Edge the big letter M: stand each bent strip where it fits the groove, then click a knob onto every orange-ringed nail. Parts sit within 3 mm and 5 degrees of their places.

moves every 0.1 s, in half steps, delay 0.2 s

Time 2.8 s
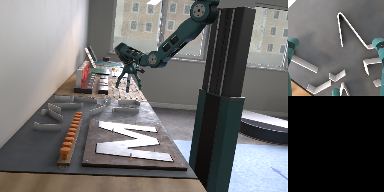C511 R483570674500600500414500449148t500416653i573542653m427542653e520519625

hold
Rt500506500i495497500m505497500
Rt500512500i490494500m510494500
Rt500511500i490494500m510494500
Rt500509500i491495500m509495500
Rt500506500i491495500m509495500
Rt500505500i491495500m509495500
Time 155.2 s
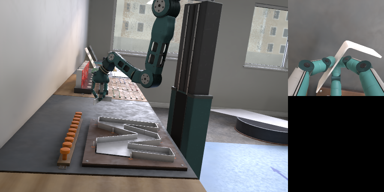C511 R445583631501600500599499487000t500490652i505503650m495503651e514541591

R490502366498462500500t501535472i466475457m530478470
R496500366498462500500t501535472i466475457m530478470
R500500367498462500500t501535473i466475457m530478471
R506502368498462500500t501535472i466475457m529478471
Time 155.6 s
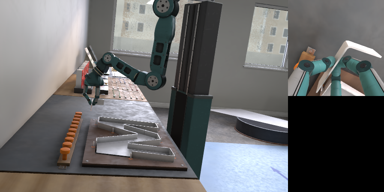C511 R442583602501600501599499516000t500490652i505503650m495503651e520542586

R510500368498462500500t501535473i466475457m529478472
R516500367496460500500t501535473i466475457m529478472
R518500367496460499500t501535473i466475457m529478472
R524500368498460498500t501535472i466475456m529478472
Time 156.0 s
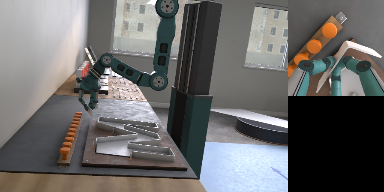C511 R443583574501600501590499543000t500490652i505503650m495503651e522542586

R530500369498460500500t501535472i466475456m528478472
R535500371498460500500t501535472i466474456m528478472
R540500370498460498500t501535473i466474456m528479473
R547500371498458498500t501535473i466474456m528479473
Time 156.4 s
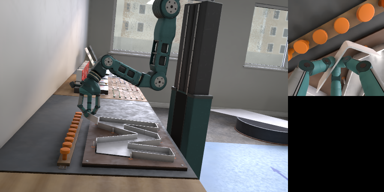C511 R449583545501600501573499568000t500490652i505503650m495503651e519542584

R551502375498458498500t501535473i466474456m528479474
R555500376498456498500t501535473i466474456m528479474
R560500380498454498500t501535473i466474456m527479474
R564500385498454498500t501535473i466474456m527479474
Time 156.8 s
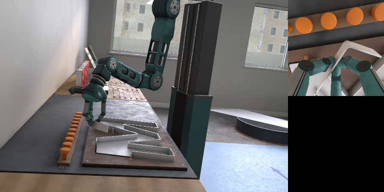C511 R459583518501600502549498587000t500490652i505503650m495503651e513541577

R565502393498458498500t501535472i466474455m527479474
R556508415498466500500t501535472i466474455m527479474
R543516438498474500500t501535473i466474455m527479475
R524522465498484498500t501535473i466474455m526479475
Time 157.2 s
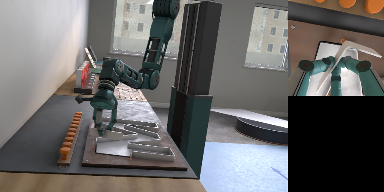C511 R472583494501600502517498598000t500490652i505503650m494503651e509539565

R508520485498492498500t501535473i466474455m526479475
R500512496t501535473i466474455m526479476
Rt501535473i466474455m526479476
Rt501535473i466474455m526479476
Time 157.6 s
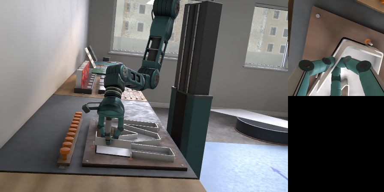C511 R479587485501600502503498600000t500490652i505503649m494503651e509537560

R500500500t501535472i466474454m526479476
Rt501535472i466473454m525479476
R500500498500502500500t501535472i466473454m525479476
R500502498500504500500t501535473i466473454m525479477
R500510498t501535473i466473454m525479477
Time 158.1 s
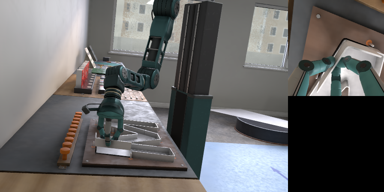C511 R479588485501600501503499600000t500490652i505503649m494503651e509537561

R502520500t501535473i466473454m525479477
R502526502t501535472i466473453m524479477
R502526504t501535472i466473453m524479477
R502520502t501535473i466473454m524479478
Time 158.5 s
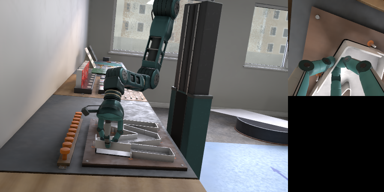C511 R479590485501600501505499600000t500490652i505503649m494503651e509537560

R500512502t501535473i466473454m524479478
R502506502t501535473i466473454m524479478
R502504504t501535472i466473453m524479478
R502502504t501535472i466473453m524479478
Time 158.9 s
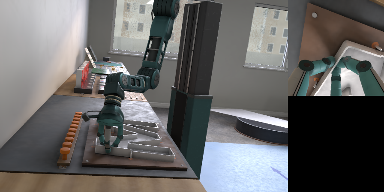C511 R479594485501600501505499600000t500490652i505503649m494503651e509537561

R502502502t502535472i466473453m523478478
R500504500t502535472i466473453m523478478
R500506500t502535472i466473453m523478478
R498506500t502535472i466473453m523478478
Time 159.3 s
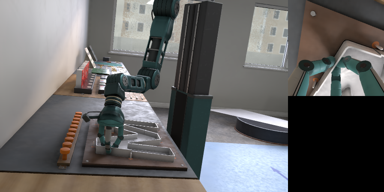C511 R480595486501600501505499600000t500490652i505503649m494503651e509538562

R498504498t502535473i466473454m523478479
R498502498t502535473i466473454m523478479
Rt502535473i466473454m523478479
Rt502535473i466473454m522478479
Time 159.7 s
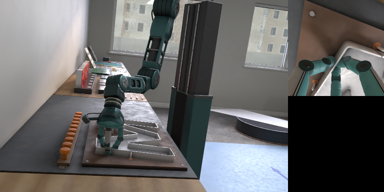C511 R479596485501600501505499600000t500490652i505503649m494503651e509538561

Rt502536473i466473454m522478479
Rt501528481i470479467m519486486
Rt500510495i489490491m506494496
R500502500t500499500i501500500m499500500
Rt500499500
Rt500499500i501501500m499501500
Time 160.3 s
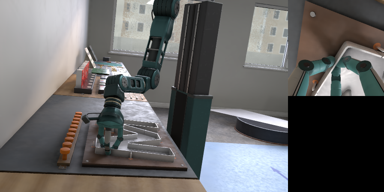C511 R479596485501600501505499600000t500489652i506503650m494504652e509537561

Rt500499499i502501499m498501499
Rt500496499i504502500m494503500
Rt500496499i505503501m492505500
Rt500496500i505503502m491505501
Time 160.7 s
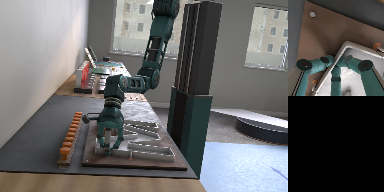C511 R479596485501600501505499600004t500486652i508505650m492505651e509537561

Rt500499500i504502502
Rm494503502
Ri503501502
hold
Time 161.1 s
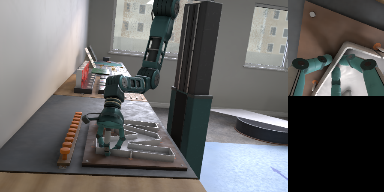C511 R479596485501600501505499600016t500482652i512507651m485509651e509538561

Ri503502502m498501502
hold
R500500500m499500502
R500494500i503502501m500500501
R500486500
R500476500i501500500m502499500
R500472502i499499499m502499499
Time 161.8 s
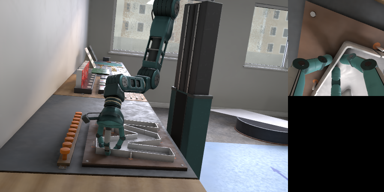C511 R479596485501600501505499600020t500483652i515509653m483510654e509538561

R500482500m502499499
R500494500
hold
hold
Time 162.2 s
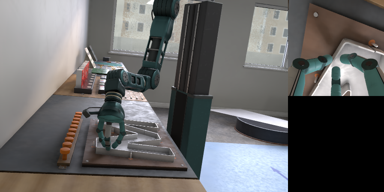C511 R479591486501600501505499600018t500483652i515509652m485509653e509538561

R487488506500502500500t500494500i505503500m495503499
R470474516500508500500t500488500i510506500m490506499
R443468529500514500500t500484500i514508500m486508500
R421472542500520500500
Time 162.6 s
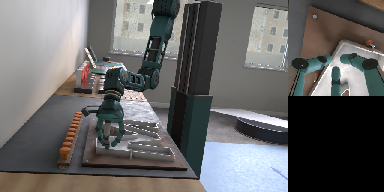C511 R477589486501600501506499600023t500480652i517510652m483510652e509537561

R397482551498524502500
R386494556500528502500
R390498556500528502500
R405500548500524502500
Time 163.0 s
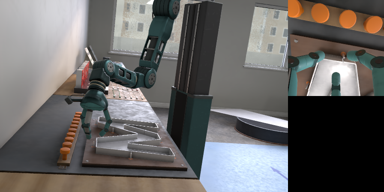C511 R459584496501600500522500598051t500466652i529517652m471517652e505537563

R432504535500516502500
R458508519500510502500
R481512510
R494510503
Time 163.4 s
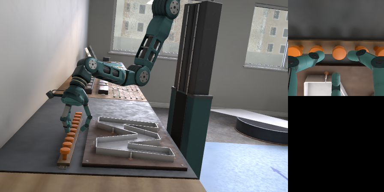C511 R441585505500600500537500593051t500466652i530517652m470517652e497536564

hold
hold
hold
R502512500t500504500i496498500m504497500
R502524500
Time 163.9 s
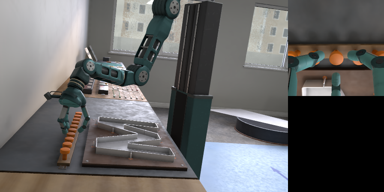C511 R439587506500600500538500593051t500466652i530517652m470517652e496535564

R502526500i496498500
R500520500t500504500i496498500m504497500
R500514500i496498500m504498500
Rt500504500i496498500m504498500
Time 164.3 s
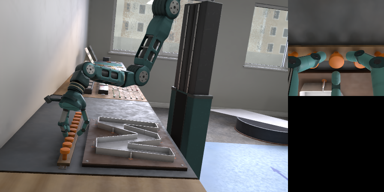C511 R440590506500600500538500593044t500470652i526515652m474515652e497536565

R500502500t500504500i496498500m504497500
Ri496498500m504497500
Rt500504500i496498500m504497500
Rt500504501i496498500m505497500
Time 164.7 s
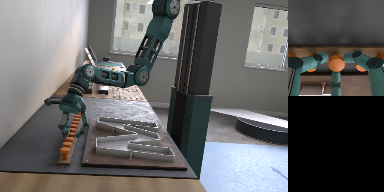C511 R440592505500600500538500593034t500474652i522513652m478512652e497536565

Ri501500500m500500499
Rt500506498i491495496m510494496
Rt500521488i472484482m528484481
Rt500533477i458476464m542476464
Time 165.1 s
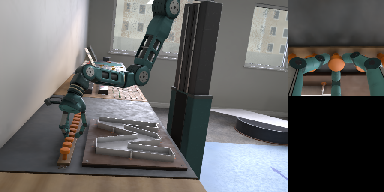C511 R440592505500600500538500593028t500478653i520512653m481511653e497536565

Rt500536474i455474457m544475457
hold
Rt500534476
hold
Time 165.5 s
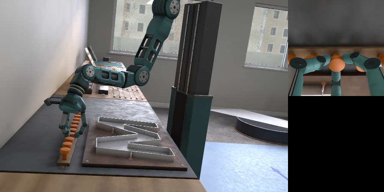C511 R440592505500600500538500593024t500481651i519511652m483510652e497536565

R500498500
R500490500
R500478500
R500460500
R500448500
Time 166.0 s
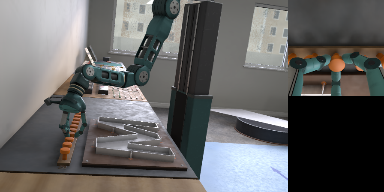C511 R440591505500600500538500593023t500481651i519511652m483510652e497536565

R500456500
R500470500
R500486500
hold
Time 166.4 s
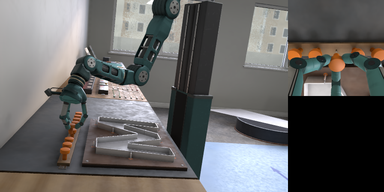C511 R440582506500600500538500593023t500481651i519511652m483510652e496535564

R500500500
Rm544476458
hold
Ri455475457m544476458
R500498500i455475457m544476458
R502498500i455475457m544476458
R508498497500498500500i455475457m544476458
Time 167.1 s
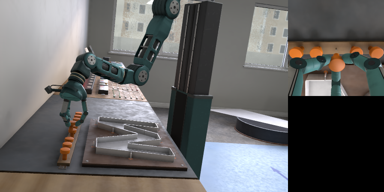C511 R440581506500600500538500593023t500481651i519511652m483510652e496535564

R527500493500492500500i455475457m544477458
R551500488500484500500i455475457m544477458
R576502483502476500500i455475457m544477458
R590502477502472500500i455475457m544477458
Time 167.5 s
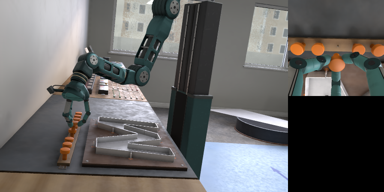C511 R444580504500600500534500594023t500481651i519511652m483510652e497536564

R580510480502474500500i455475457m544477458
R559518485500482498500i455475457m544477458
R531520492500490498500i455475457m544477458
R512518497i455475457m544477458
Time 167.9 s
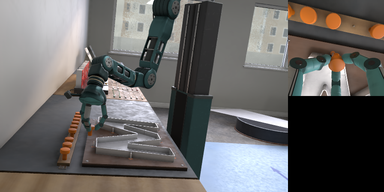C511 R461582500499600501516499599023t500481651i519511652m483510652e505538566

R502510500i455475457m544477458
Ri455475457m544477458
Ri455475457m544477458
Ri455476457m544477458
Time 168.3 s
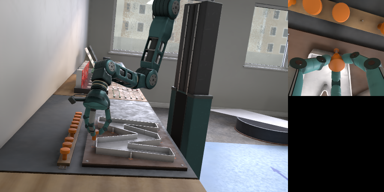C511 R463585499500600501513499599023t500481651i519511652m483510652e506539567

R500500500i455476457m544477458
R500502500i455476457m544477458
R500506500i455476457m544478458
R500512500i455476457m545478458
R500516500i455476457m545478458
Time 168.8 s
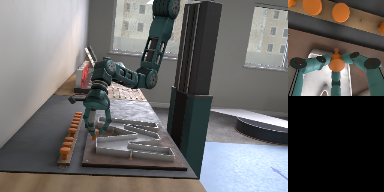C511 R463585499500600501513499599023t500481651i519511652m483510652e506539567

R500520500i455476457m545478458
R500522500i455476457m545478458
R500524500i455476457m545478458
R500524500i455476457m545478458
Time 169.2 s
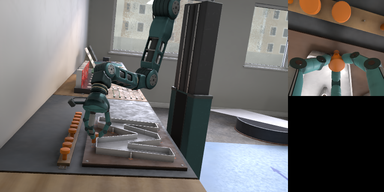C511 R463588499500600501513499599023t500481651i519511652m483510652e507539567

R500522500i455476457m545478459
R500522502i455476458m545478459
R500528502i455476459m545478459
R500532500
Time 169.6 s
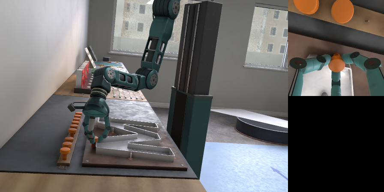C511 R463592499500600501513499599023t500481650i519511651m483510651e507539568

R500532500502498498500
hold
hold
R500518500
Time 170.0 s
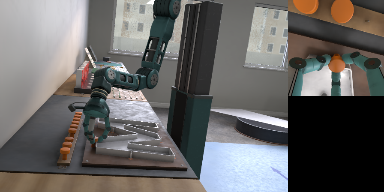C511 R463592500499600500513500599023t500481650i519511651m483510651e507539568

R500508500
R500500500
R500496500
R500496500
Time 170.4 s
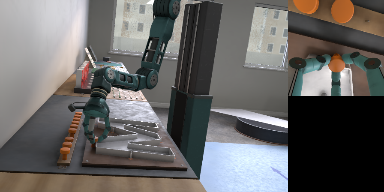C511 R463592500500600501513499599023t500481650i519511651m483510651e507539568

hold
hold
Rt500519490i474485484m526485483
Rt500501500i499500500m501500500
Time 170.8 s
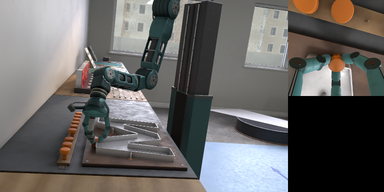C511 R463592500500600501513499599023t500481650i519511651m483510651e507539568

R500496500t500499500i501500500m499500500
Rt500499500m499500500
Rt500499499i501500499m499500499
Rt500498499i501501499m499501499
Rt500490501i507504500m491505500
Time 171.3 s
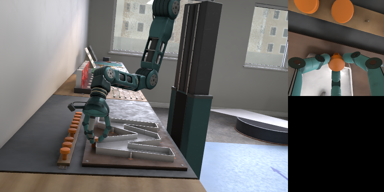C511 R463592500500600501512499599029t500478651i521512652m481511652e507539568

R500500500t500489501i509505500m489506500
Rt500492502i507504501m492505501
Rt500496501
hold
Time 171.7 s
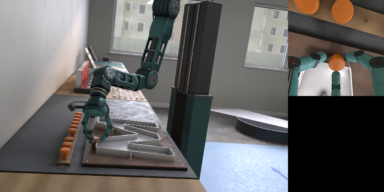C511 R463591500500600501512499599047t500468652i528516652m473516652e507539568

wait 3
R500488500
R498476498500502500500
R488468487500506500500
R475466473500510500500
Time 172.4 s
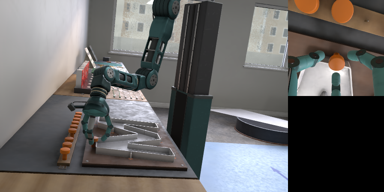C511 R463591500500600501512499599051t500466652i530517652m471517653e507539568

R454478453500516500500
R436492437500522500500
R431500434498526500500
R436500439498524502500
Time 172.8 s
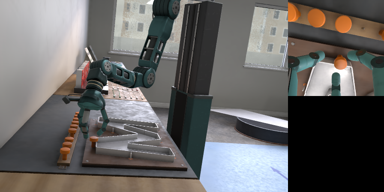C511 R458584494500600501520499598051t500466652i530517652m471517653e502536562

R454504455498518502500
R473506473498510502500
R489510489
R498508496
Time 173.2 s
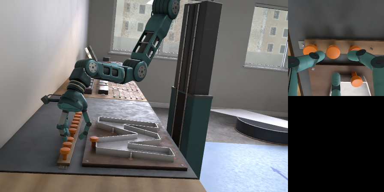C511 R445585481500600500536500593051t500466652i530517652m471517653e492528549

R500506500500502500500
hold
R500500500500500500500
hold
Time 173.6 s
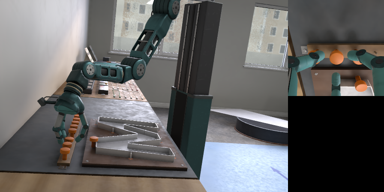C511 R443586480500600500538500592051t500466652i530517652m471517653e491527548

R500502502t500503500i498499500m503498500
R500514502t500505500i496497500m505497500
R500524500
R500524500t500505500i496497500m505497500
R500520500t500505500i496497500m505497500
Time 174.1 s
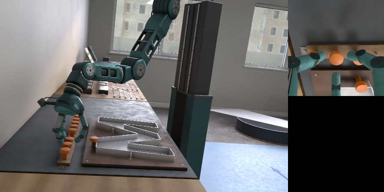C511 R443588480500600500538500592047t500469652i528516652m473516653e491527548

R500514500t500505500i496497500m505497500
R500506500t500505500i496497500m505497500
Rt500505500i496497500m505497500
Rt500505500i496497500m505497500
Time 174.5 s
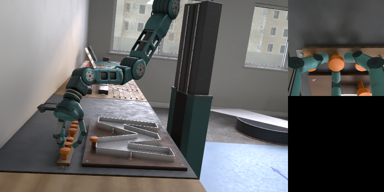C511 R443592480500600500538500592034t500475652i523513653m478512653e491527547

Rt500501500i499500500m502499499
Rt500515492i481489489m520488488
Rt500529482i464479473m536479471
Rt500538473i455474457m545474456
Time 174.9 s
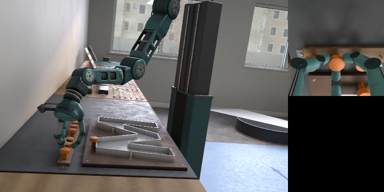C511 R443592480500600500538500592028t500478653i521512653m481511654e491527547

Rt500535476i458476462m542476461
Rt500529482i463478470m537479470
Rt500526485i466480475m533481475
hold
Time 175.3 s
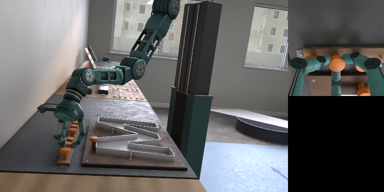C511 R443592480500600500538500592024t500481651i519511652m483510652e491527548

hold
R500490500
R500476500
R500460500
R500450500
R500456500
